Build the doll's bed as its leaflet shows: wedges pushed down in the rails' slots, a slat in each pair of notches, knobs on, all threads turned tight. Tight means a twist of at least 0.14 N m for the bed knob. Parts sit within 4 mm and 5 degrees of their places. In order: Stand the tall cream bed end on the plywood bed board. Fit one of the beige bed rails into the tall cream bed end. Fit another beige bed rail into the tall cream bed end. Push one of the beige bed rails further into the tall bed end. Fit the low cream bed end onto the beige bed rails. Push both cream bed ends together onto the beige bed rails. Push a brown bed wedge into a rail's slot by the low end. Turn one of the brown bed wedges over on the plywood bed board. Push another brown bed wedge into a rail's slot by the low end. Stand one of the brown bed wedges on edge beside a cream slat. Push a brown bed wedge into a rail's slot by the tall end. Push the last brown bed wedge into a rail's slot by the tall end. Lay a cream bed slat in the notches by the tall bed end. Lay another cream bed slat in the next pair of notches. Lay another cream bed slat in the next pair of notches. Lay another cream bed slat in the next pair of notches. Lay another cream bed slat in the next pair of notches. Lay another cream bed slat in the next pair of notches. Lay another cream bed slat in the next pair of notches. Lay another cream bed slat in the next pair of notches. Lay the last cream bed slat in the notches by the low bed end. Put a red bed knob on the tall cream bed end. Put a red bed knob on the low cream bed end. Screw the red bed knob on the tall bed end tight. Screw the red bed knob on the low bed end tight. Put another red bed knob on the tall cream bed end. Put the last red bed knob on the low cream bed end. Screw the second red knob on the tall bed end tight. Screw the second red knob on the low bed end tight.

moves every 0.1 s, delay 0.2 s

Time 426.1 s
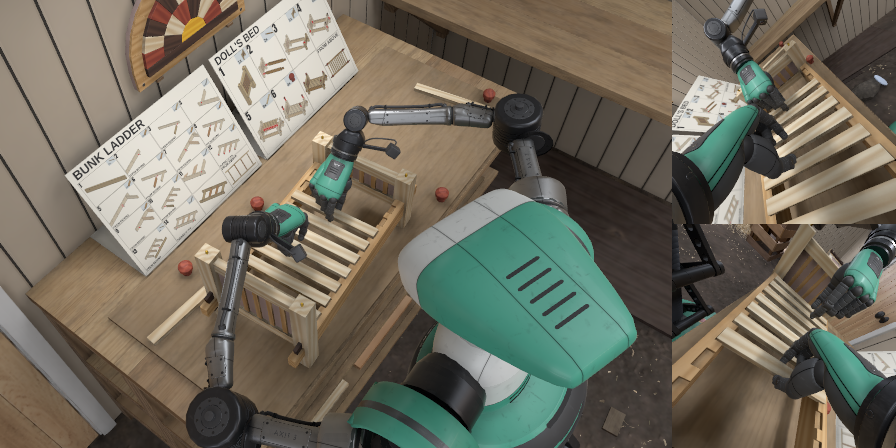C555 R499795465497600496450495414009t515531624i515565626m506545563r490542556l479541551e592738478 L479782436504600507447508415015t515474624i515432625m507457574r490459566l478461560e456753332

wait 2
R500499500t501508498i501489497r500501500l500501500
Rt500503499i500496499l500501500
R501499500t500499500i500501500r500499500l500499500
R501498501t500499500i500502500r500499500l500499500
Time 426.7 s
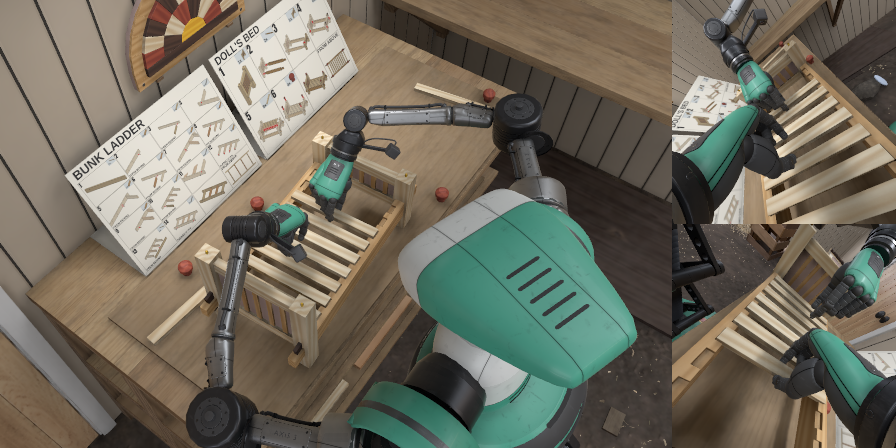C555 R499795465497600496450495414009t515531624i515565626m506545563r490542556l478541551e592738478 L479782436504600507447508415015t515474624i515432625m507457574r490459566l478461560e456753332

R501494501t500498500i500502500
R501488501t500498500i500502500
R503479503500503500500t500494500i500505500m500500502r500500501l501500501e505492500
R505470508500507500500t500490500i500509499m500499505r500499502l501498503e512489499
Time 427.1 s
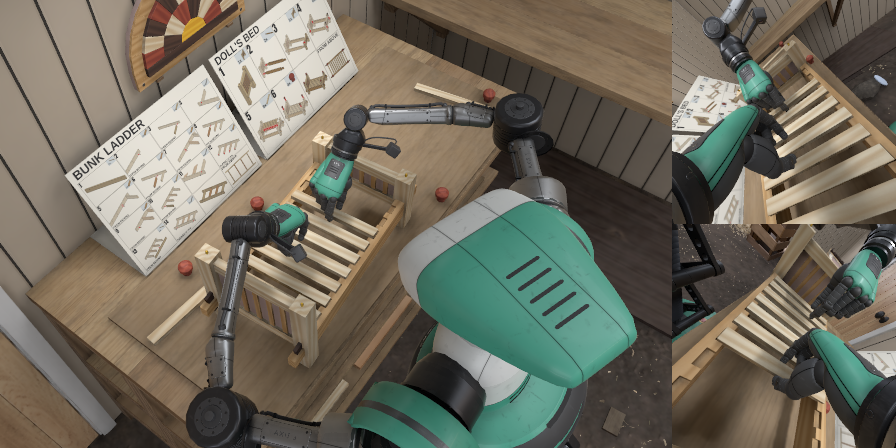C555 R499794466497600496450495414012t515529624i515567626m506545563r490542556l478541551e592737478 L479782436504600507447508415015t515474624i515432625m507457574r490459566l478461560e456753332

R511465516500516499500t500486500i500512499m500498507r500499506l501499505e524489497
R516462523500524499500m500499507r500499505
R519463527499528500500i500505500m500500506l500500502
R520465528499528500500r500500502l500500502
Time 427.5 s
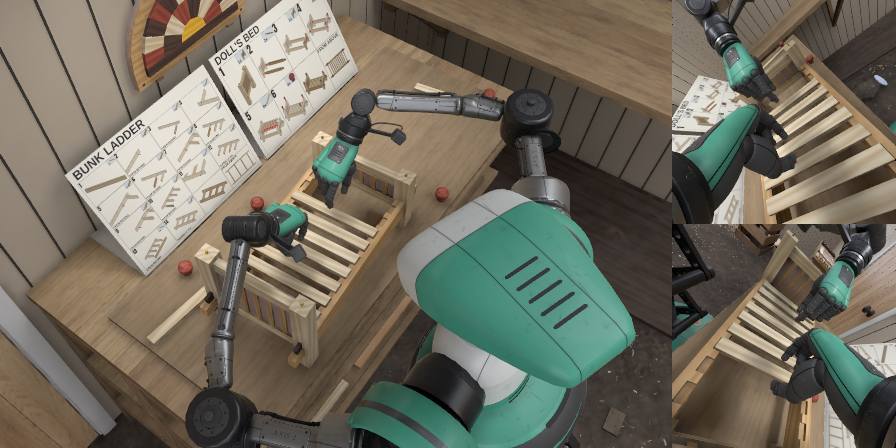C555 R502783469497600497439496421025t515520625i515576625m506543568r490541559l478539554e597734478 L479782436504600507447508415015t515474624i515432625m507457574r490459566l478461560e456753332

R519465529500528499500r500500502
R519465529500529499500m500500501r500500502
R519468528499529499500r500500502l501500502
R520475529499529499500r500500502
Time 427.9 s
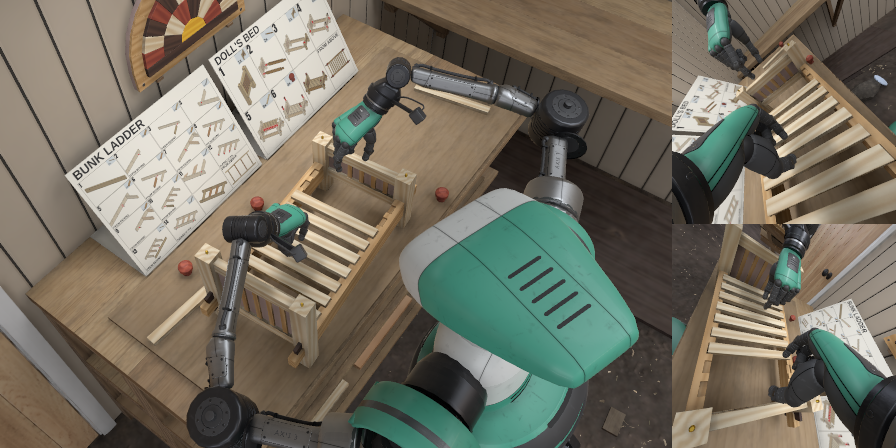C555 R510767482496600497412495452034t515513624i515581625m506543573r490540563l478539557e611732475 L479782436504600507447508415015t515474624i515432625m507457574r490459566l478461560e457753332

R522490532500529499500r500500502
R523505534500529499500l500500501
R524516536500528499500
R525521536500528499500
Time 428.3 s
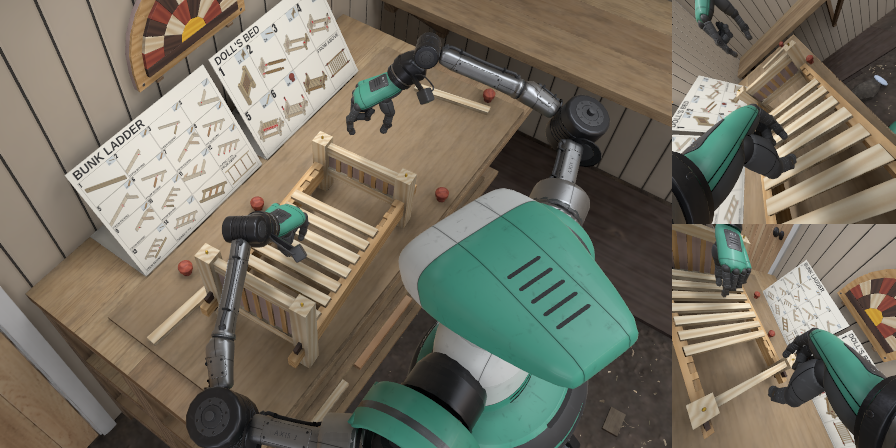C555 R519757495496600498400496494034t515513624i515581625m506543574r490540566l479539559e620733472 L479782436504600507447508415015t515474624i515432625m507457574r490459566l478461560e457753332

R525522536500529499500
R525523536500529499500
R524522536500529499500
R524523536500529499500
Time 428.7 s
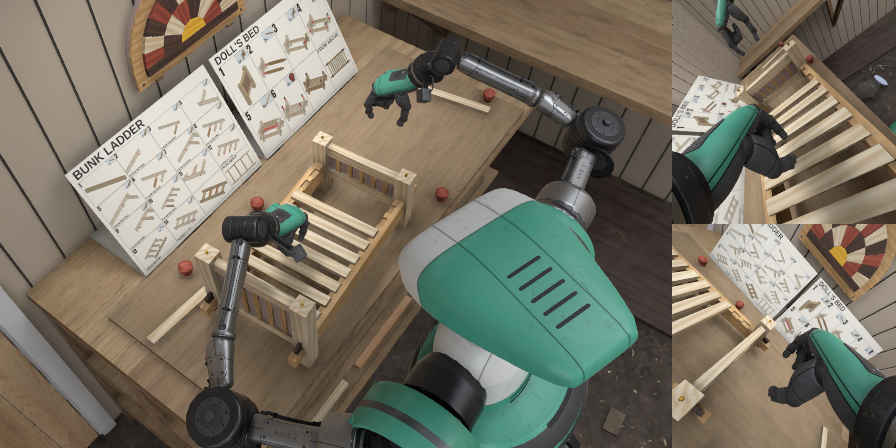C555 R529765510496600499407497536034t515513624i515581625m506543574r490540566l479539560e628737468 L479782436504600507447508415015t515474624i515432625m507457574r490459566l478461560e457753332

R525523536500529499500e503505498
R525523537500529499500e500504500
R525523537500529499500e497502502
R525521536500528499500
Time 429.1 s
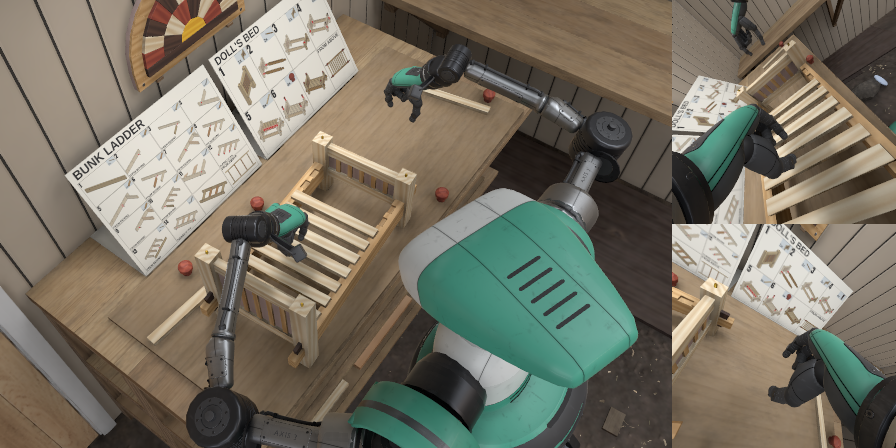C555 R539775526497600500431498572034t515513624i515581625m506543574r490540566l479539560e631738466 L479782436504600507447508415015t515474624i515432625m507457574r490459566l478461560e456753332

R525523536500528499500
R525523536500529499500
R524523536500529498500
R524523536500529498500e478497513
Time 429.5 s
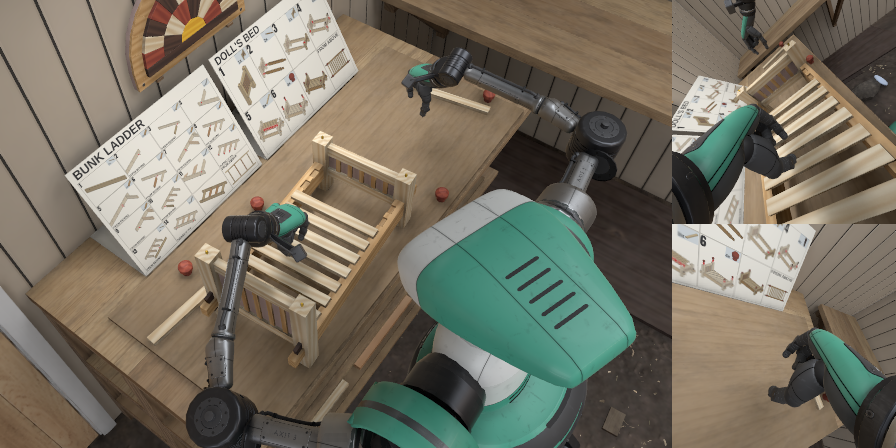C555 R550785542498600500467499594034t515513624i515581625m506543574r490540566l479539560e628739468 L479782436504600507447508415015t515474624i515432625m507457574r490459566l478461560e456753332

R523522535500528499500e475496513
R522519532501526499500e473495512
R519517528501522499500
R516514524500519499500
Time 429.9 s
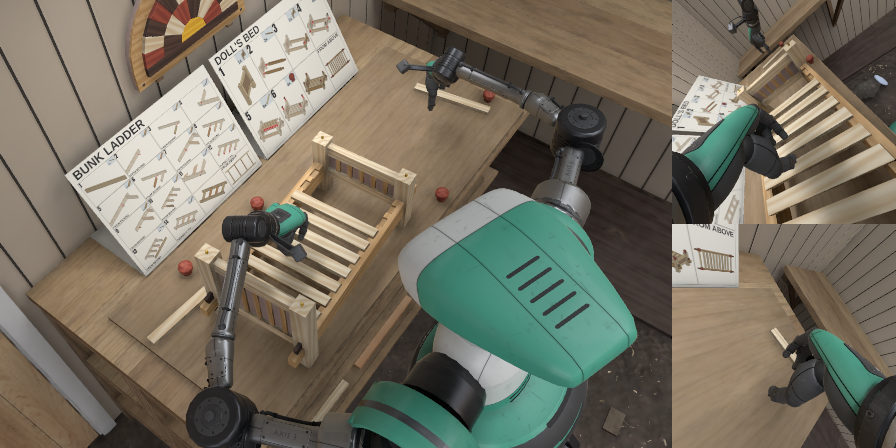C555 R561794558499600500509500600034t515513624i515581625m506543574r490540566l479539560e620738472 L479782436504600507447508415015t515474624i515432625m507457574r490459566l478461560e457753332

R513513519500516499500
R510509515500513499500
R506505508
hold
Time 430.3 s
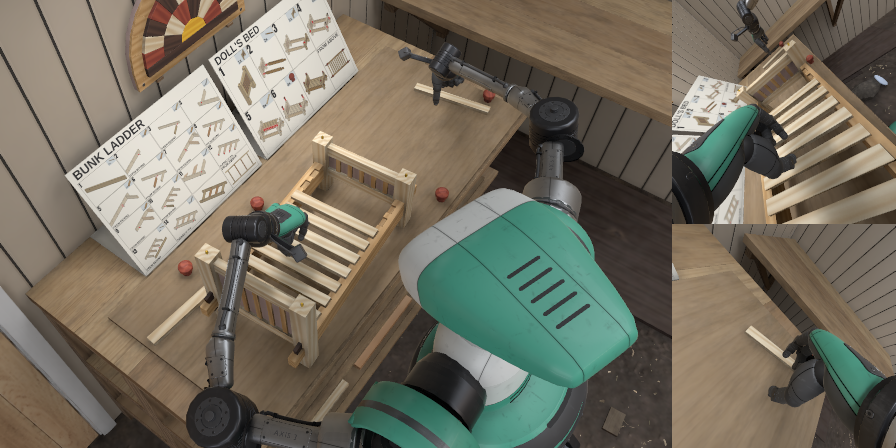C555 R568801569500600500537500593034t515513624i515581625m506543574r490540566l479539560e608738476 L479782436504600507447507415015t515474624i515432625m507457574r490459566l478461560e457753332

hold
hold
hold
hold
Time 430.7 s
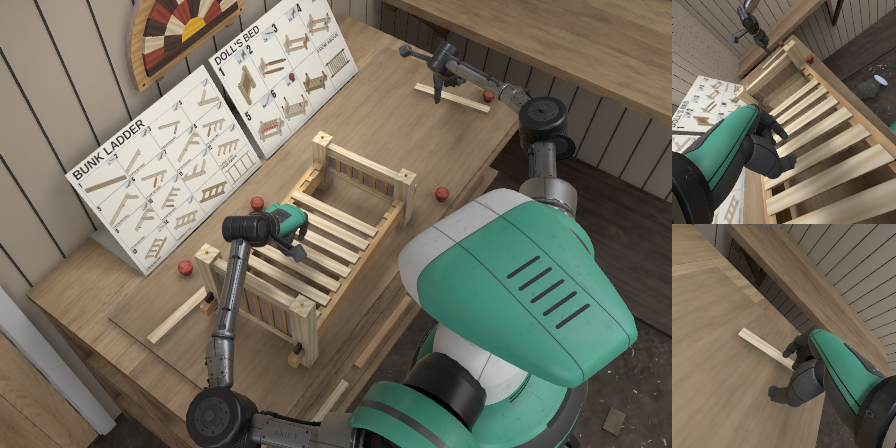C555 R569802571500600500543500590034t515513624i515581625m506543574r490540566l479539560e605738477 L479782436504600507447508415015t515474624i515432625m507457574r490459566l478461560e457753332

B500492500
R500499500 B499480499
B499469499
L505500505499500501500 B499467499
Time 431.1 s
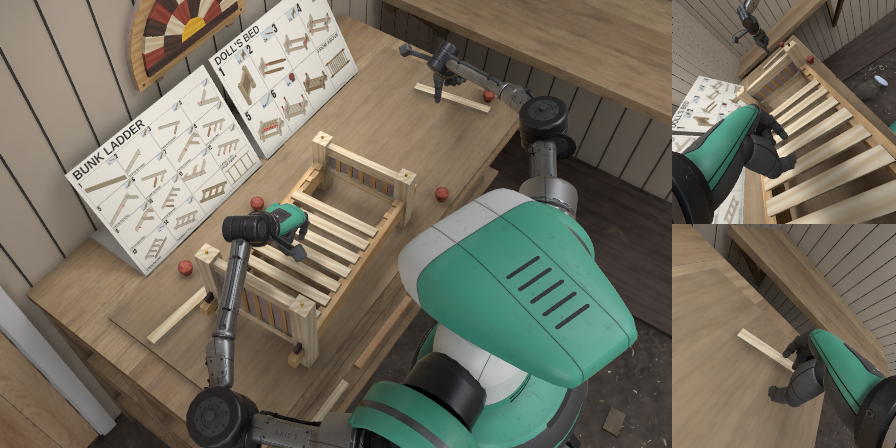C555 R570801572501600501542499591034t515513624i515581625m506543574r490540566l479539560e606738478 L480782437504600507447508416015t515474624i515432625m507457574r490459566l478461560e457753333

B499472499
B500484499
hold
hold
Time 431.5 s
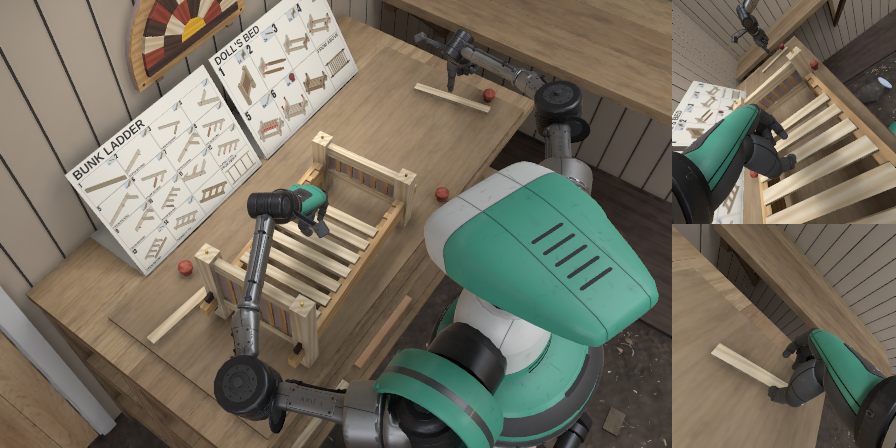C555 R580804584500600499543501590034t515513624i515581625m506543574r490540566l479539560e614738488 L490783450503600506447506416015t515474624i515432625m507457574r490459566l478461560e465753344

hold
R501500500500501500500
hold
R501502502500500500500
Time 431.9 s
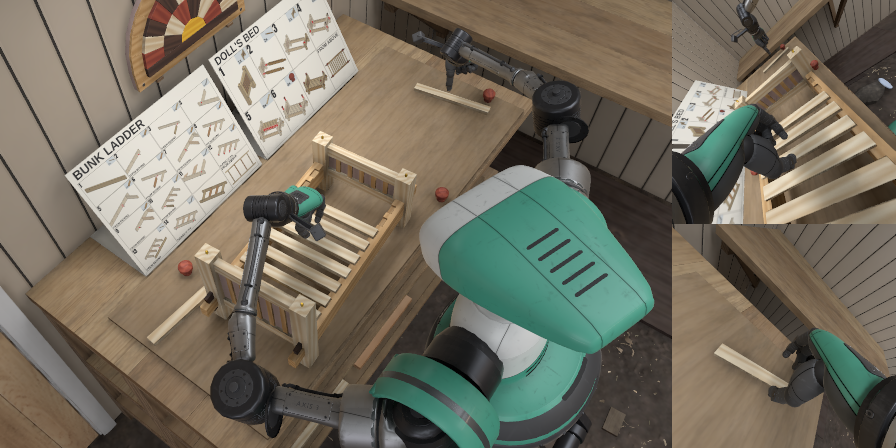C555 R578801582500600500543499590034t515513624i515581625m506543574r490540566l479539560e614738489 L488782447504600507447507416015t515474624i515432625m507457574r490459566l478461560e465753344

hold
hold
hold
R501512500
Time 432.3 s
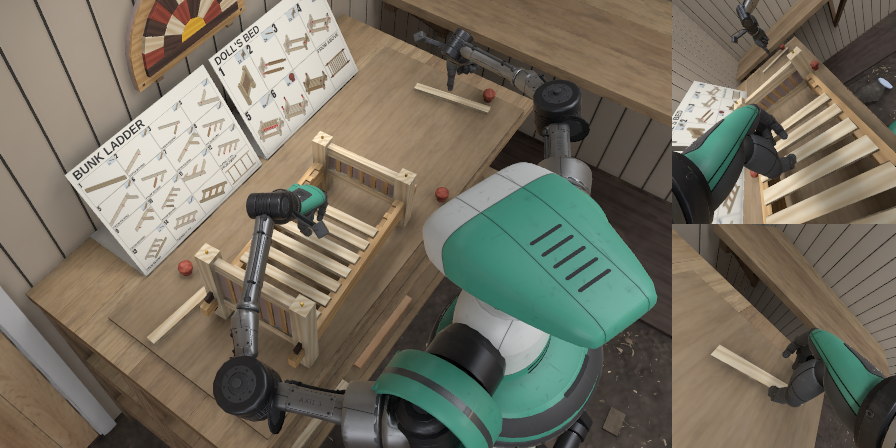C555 R579802583500600500543500590034t515513624i515581625m506543574r490540566l479539560e614738489 L489782448503600506447507416015t515474624i515432625m507457574r490459566l478461560e465753345

R501525500
R500527500
R499522499
R500512499
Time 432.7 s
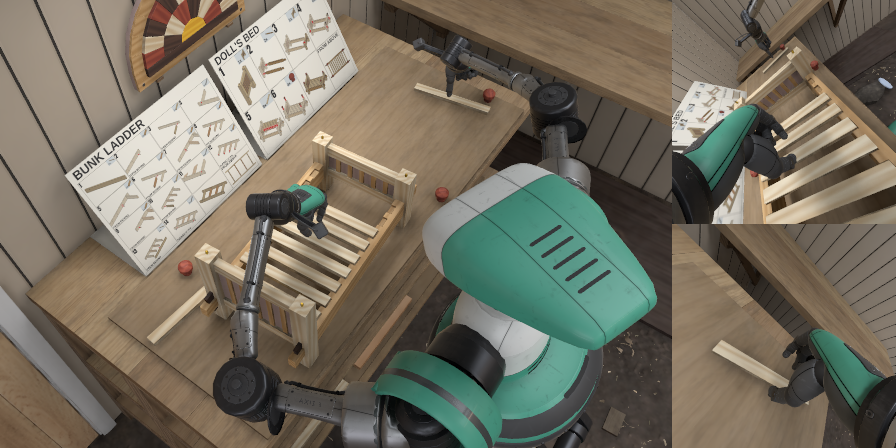C555 R579809583501600500543500590034t515513624i515581625m506543574r490540566l479539560e613740489 L489782448503600506447507416015t515474624i515432625m507457574r490459566l478461560e465753345

hold
hold
hold
hold
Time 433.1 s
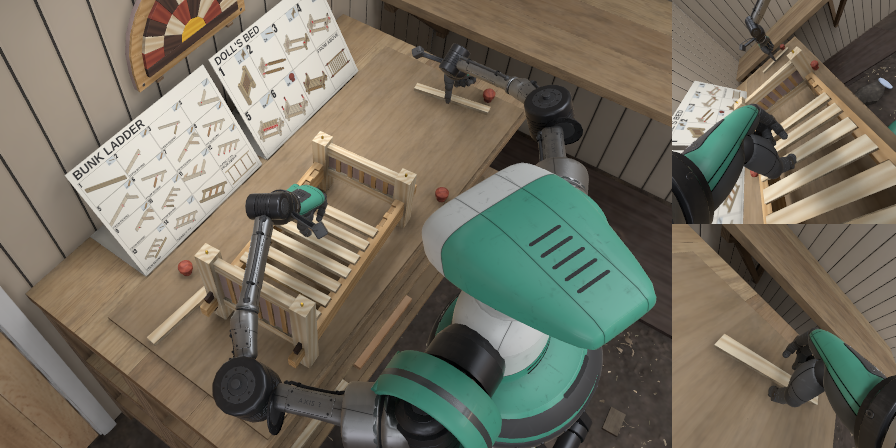C555 R579813583500600500543500590034t515513624i515581625m506543574r490540566l479539560e611742489 L489782448503600506447507416015t515474624i515432625m507457574r490459566l478461560e465753345

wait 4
R501508501t500505500i500495500
R501515501500500501500
R501514500t500505500i500495500
R500507500t500504500i500495500
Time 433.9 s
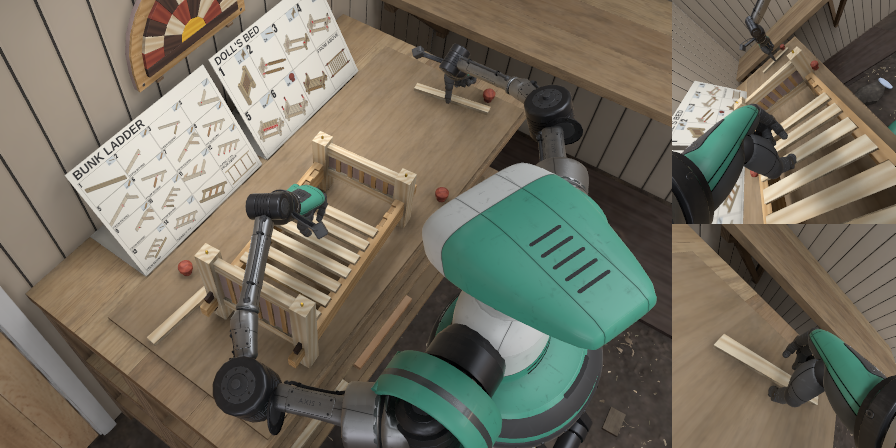C555 R579815583500600500543500590033t515514624i515580625m506543574r490540566l479539560e611742489 L489782448503600506447507416015t515474624i515432625m507457574r490459566l478461560e465753345

R500502500t500504500i500495500
R500500499t500504500i500495500
Rt500504500i500494500
Rt500504500i500494500
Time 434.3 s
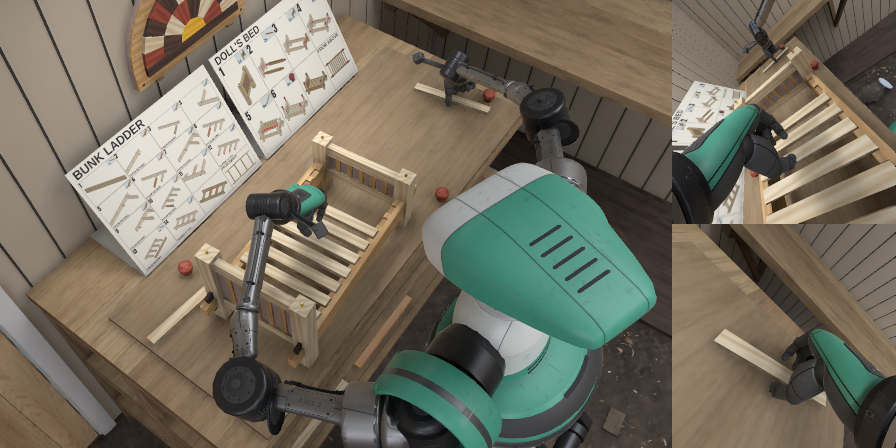C555 R579819583500600500543500590024t515519624i515573625m506543574r490540566l479539560e610744489 L489782448503600506447507416015t515474624i515432625m507457574r490459566l478461560e465753345

Rt500504500i500494500
Rt500505500i500494500
Rt500505500i501493500
Rt500505500i501493500
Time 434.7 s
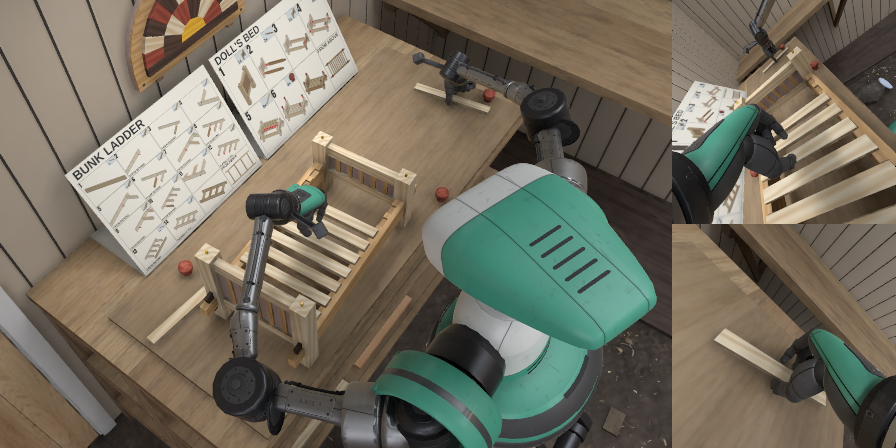C555 R580819583500600500543500590017t515524625i515568626m506543574r490540566l479539560e610744489 L489782448503600506447507416015t515474624i515432625m507457574r490459566l478461560e465753345

Rt500505500i501493500
Rt500503499i501495498
Rt500507498i501491497m500500499r500500498l500500499
Rt501512496i502487495m500500497r500500497l501500497
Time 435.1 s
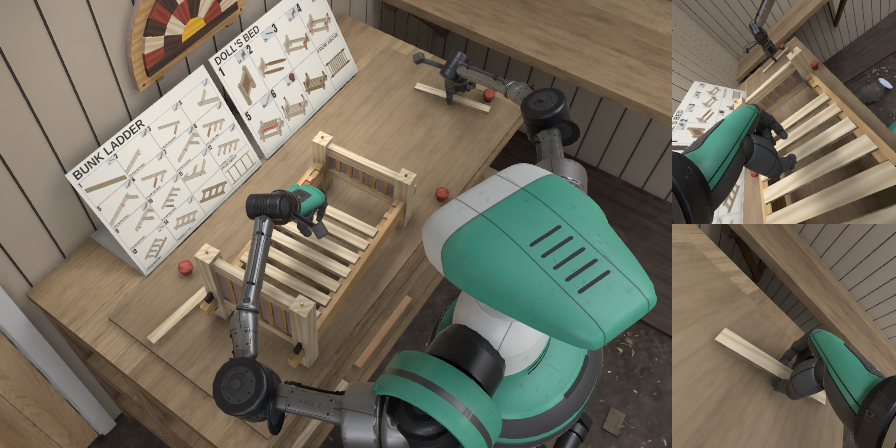C555 R580818583500600500543500590011t515528625i515564627m506543574r490540566l479539560e610744489 L489782448503600506447507416015t515474624i515432625m507457574r490459566l478461560e465753345

Rt501513496i502487496
Ri502487496m500500497r500500497
R500498500m500500497r500500497l501500498 L499498499t500504501i500497500
R498486498500498500500m500500497l501500498 L491490496500496498500t500509501i500491500
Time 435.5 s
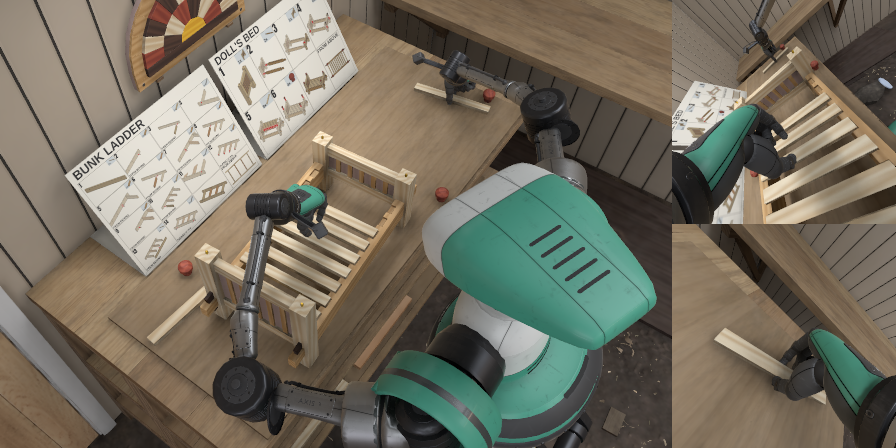C555 R580819583500600500543500590010t515528624i516562626m507543572r490540564l479539557e610744489 L489782448503600506447507416015t515474624i515432625m507457574r490459566l478461560e465753345

R495473494501495500500m500500497r500500497l500500498 L481479492500492497500t500512500i500488500
R489465483501486501500m500500497l500500498 L473469488500489495500
R482463473501478502500 L469464486500487494500
R478464468501474502500m500500497r500501497l500501498 L466463485500486494500i500499500
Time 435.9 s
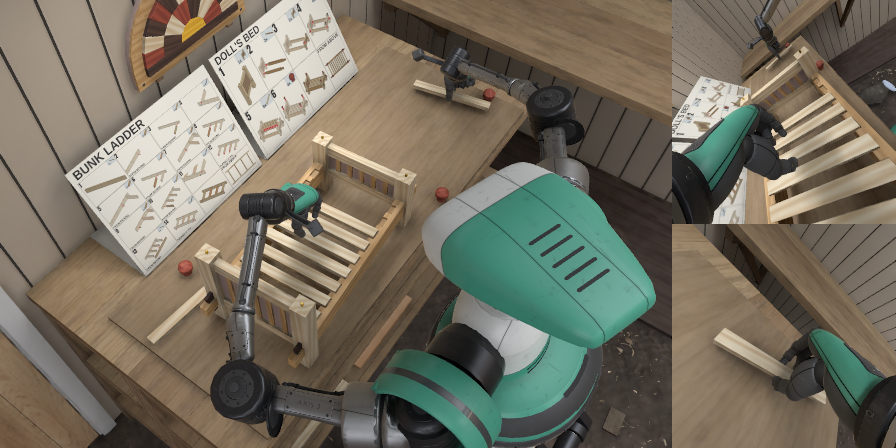C555 R578813582500600501540499592010t515529624i516562626m507544568r490540561l479539555e614742489 L485778447505600506452508413026t515482625i515424625m506457574r490459566l478461560e465752342

R476467467501472503500 L464463485500485494500
R476468467501471503500 L461467484500485493500
R476468466501470502500m500501498r500501499l500501499 L458471483501485493500e497487483
R476468466501470502500 L456477481500484493500
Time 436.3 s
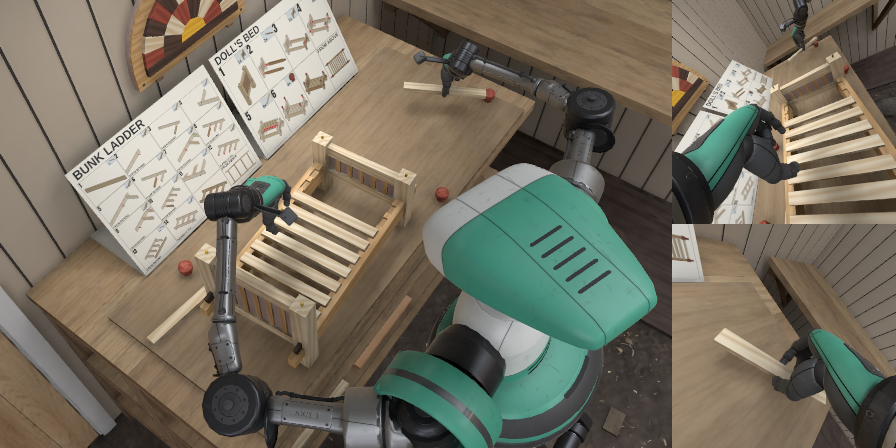C555 R570798569496600502505498600010t515529624i516562626m507544565r490541558l479540553e631739483 L471763441513599509472512405033t515487624i515420625m506457574r490459566l478461560e463746336

R475468466501471503500 L454481480500484494500
R475468466501471503500r499501499l500501499 L452487480500485494500
R475469466501470503500 L451493479500485493500
R475473465501470503500 L451500479500485493500
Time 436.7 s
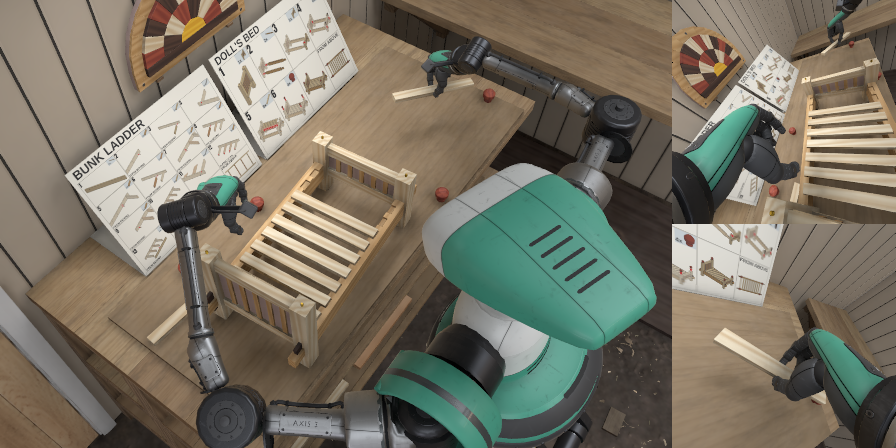C555 R560785555492600502463495593010t515529624i516562626m507545563r490542557l478541552e640739478 L452752433521597513496514401034t515487624i515420625m506457574r490459566l478461560e462742329

R474477464501471503500 L452507479500484493500e500499490
R473482462501471503500 L455518481500482493500e501503487
R471487461501471503500 L461528483500481493500
R470493460501471502500 L471540487500481492500
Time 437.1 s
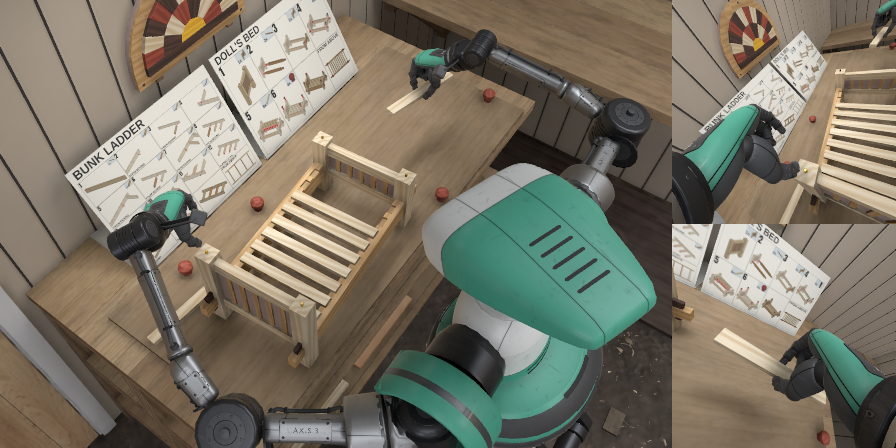C555 R549773540489599501428491569010t515529624i516562626m507545563r490542556l478542551e643739476 L431752424528594519520514403034t515487624i515420625m506457574r490459566l478461560e462742325

R469498458501470502500 L481547491500482492500
R469500457500470503500 L490551495500483493500
R470500458500471503500 L496552497500484494500
R470500458501471503500 L500553498500485494500e505516485
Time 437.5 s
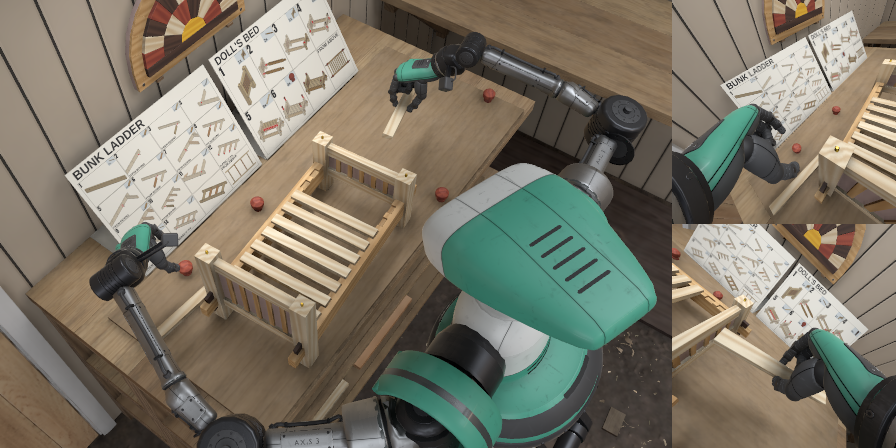C555 R537770522486599498406488532010t515529624i516562626m507545563r490542556l478542551e640738478 L418767419533590527547510412034t515487624i515420625m506457574r490459566l478461560e463747319

R469500457501471503500 L500553499501486494500e505514488
R469500458501471502500e474491513 L500550499501487495500e502508494
R469499458501471502500 L500546499500489496500e505514496
R470499459501472503500 L500540499500491497500
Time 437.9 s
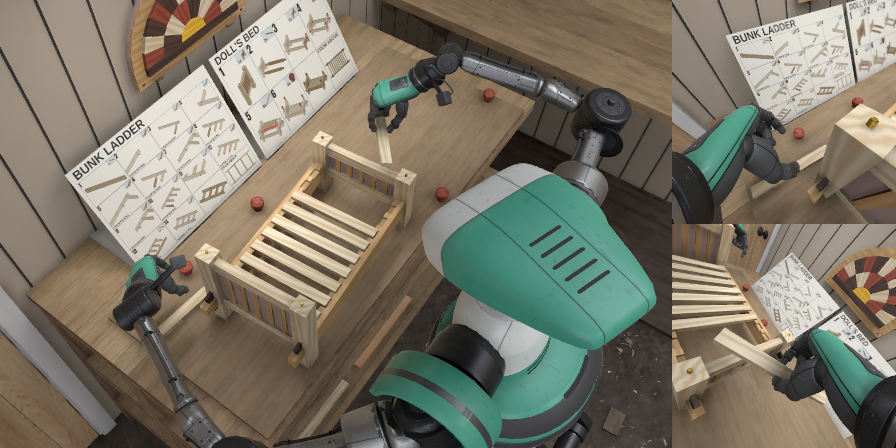C555 R524770503485599493402484489010t515529624i516562626m507545563r490542556l478542551e633737482 L417790418534587536566505425034t515487624i515420625m506457574r490459566l478461560e465755313

R471502458501472502500 L501536499500494497500
R472502460501471503500 L500527500
R474505464501472503500e459495508 L500522500500499500500
R481516474501474502500 L500512500
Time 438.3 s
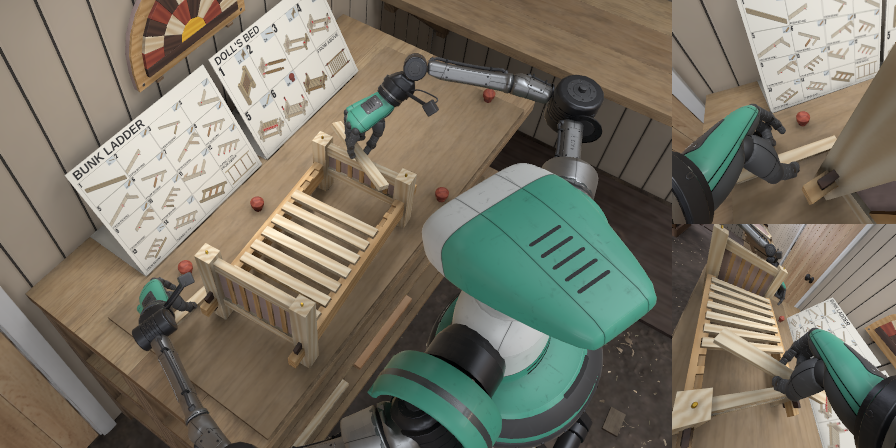C555 R511770485486598489416482449010t515529624i516562626m507545563r490542556l478542551e618733488 L417808418534585541576501435034t515487624i515420625m506457574r490459566l478461560e467761312

R489526484502477502500
R495532493501483502500
R499532498500490501500 L501499500
R501529500
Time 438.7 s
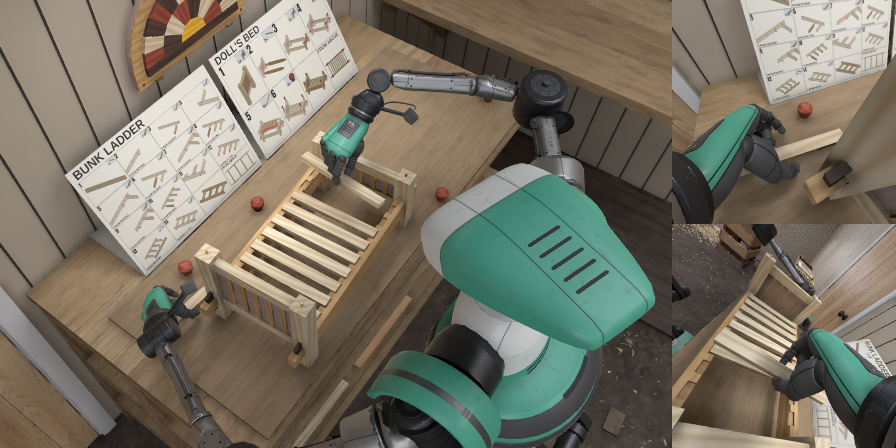C555 R503776473488598485442481420010t515529624i516562626m507545563r490542556l478542551e603733490 L417814418534585541577501436034t515487624i515420625m506457574r490459566l478461560e467763313

R501523501
R501512500t502513497r500501500
hold
R500499500
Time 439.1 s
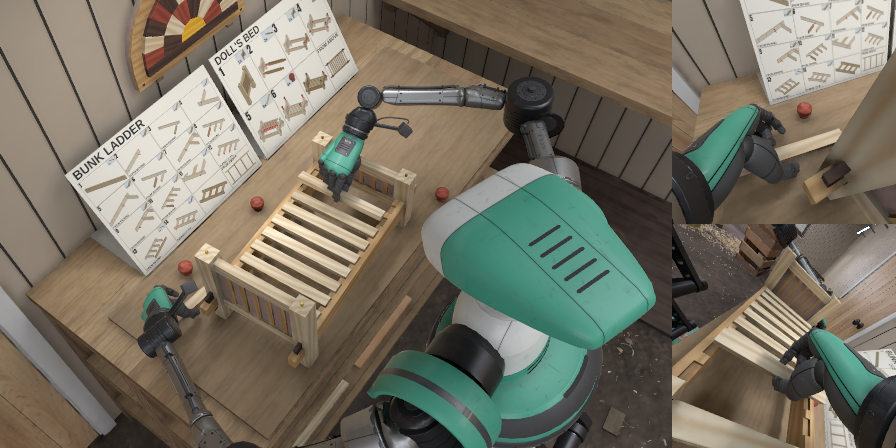C555 R503789473489598484450480416010t515529624i516562626m507545563r490542556l478542551e599738490 L417814418534585541576501436034t515487624i515420625m506457574r490459566l478461560e467763313

Re499496500
hold
hold
hold
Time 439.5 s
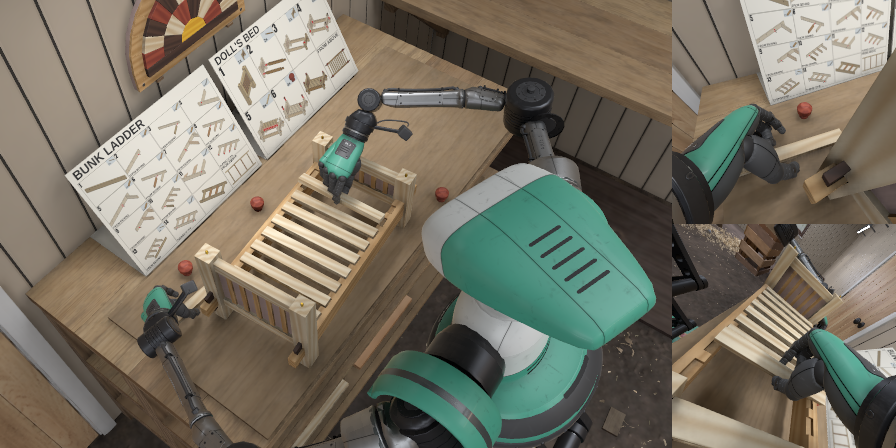C555 R503790473489598484450480416010t516529624i516562626m507545563r490543556l478542551e599738490 L417814418534585541576501436034t515487624i515420625m506457574r490459566l478461560e467763313

R502499501501498500500 L500507500t500497500i500503500
R503499502501497500500 L500515501t500495500i500505500
R502502502501498501500 L501514501t500495500i500505500
R501506501 L500507501t500496500i500505500
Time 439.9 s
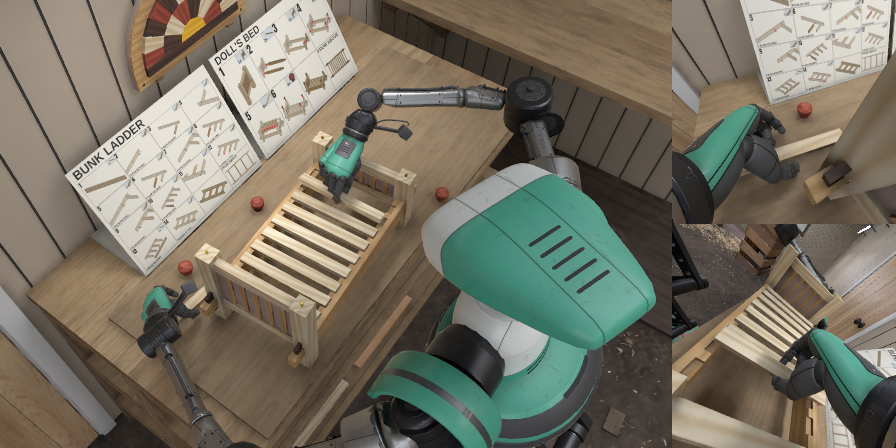C555 R503790473489598485451481415010t516529624i516562626m507545563r490543556l478542551e599737490 L417815418534585541576501436033t515486624i515420625m506457574r490459566l478461560e467764313

R501508500 L500502500t500496500i500505500
R501508500 Li500505500
R502506499 Lt500496500i500505500
R502504499 Lt500496500i500505500
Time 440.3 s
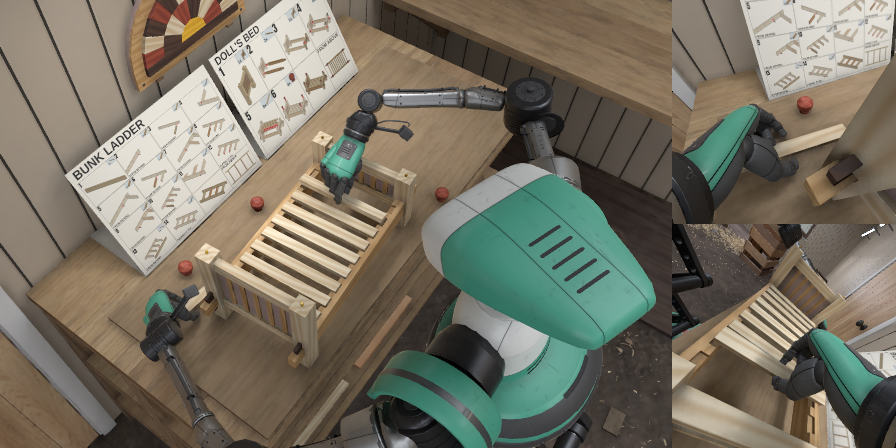C555 R503792473488598485452481414010t516529624i516562626m507545563r490543556l478542551e599738490 L417818418534585541576501436025t515482624i515427625m506457574r490459566l478461560e468765314

R501504499499500498500 Lt499496500i500505500
R500504500499499497500 Lt499496500i500506500
R501502502 Lt499496500i500506500
R502501504501500499500 Lt499495500i500506500
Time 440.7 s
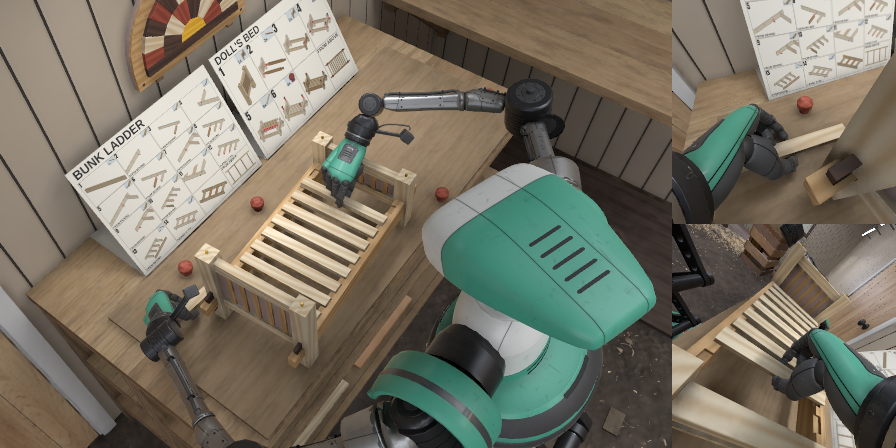C555 R504794473489598485452481414010t516529624i516562626m507545563r490543556l478542551e599739490 L417818418534585541576501436019t516478624i515432626m506457574r490459566l478461560e468765314

R501500503503500498500 Lt499495500i500506500
R499501501506500496500 Lt499495500i500507500
R498501499508501495500t501510497i502485496 Lt499499500i500503499
R498501499509501495500 Lt500494498i501507497m500500499r500500499l501500499
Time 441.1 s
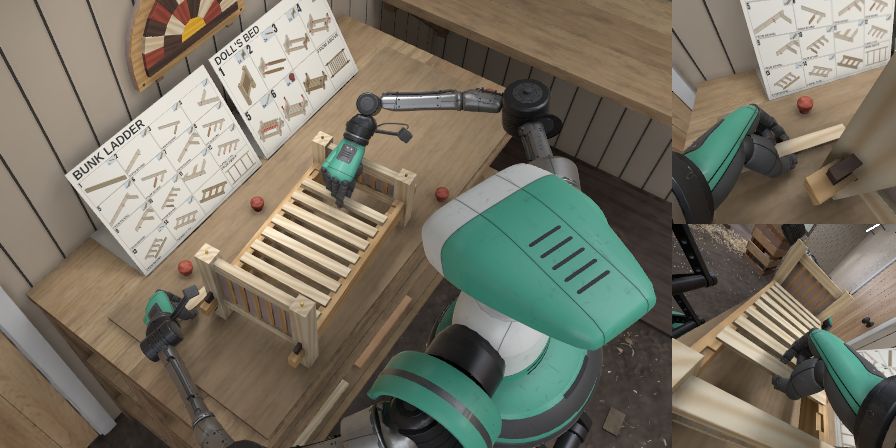C555 R504795474492599486452484414009t516530624i515564626m507545563r490543556l478542551e598739490 L417818418534585541576501436013t516475625i516437626m506457574r490459566l478461560e468765314

Lt500489497i502511496m500500497r500500497l501500497
Lt500487497i502513496
Lt500487497m500500497r500500497
Lm500500497r500500497l501500497
